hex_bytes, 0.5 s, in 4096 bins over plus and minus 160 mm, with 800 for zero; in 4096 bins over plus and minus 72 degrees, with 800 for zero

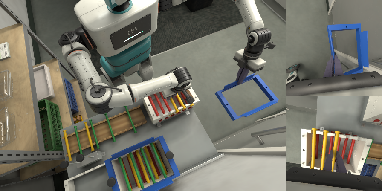R 115 739 284, -3 100 8, -92 0 -39, 12. L 498 734 367, 13 94 -32, 36 -34 -87, 5. Base. Camera 912, -4 93 37, 100 4 0

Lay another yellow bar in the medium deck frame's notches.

80180289C80887F7F7D32800800800800800800FFF800800800
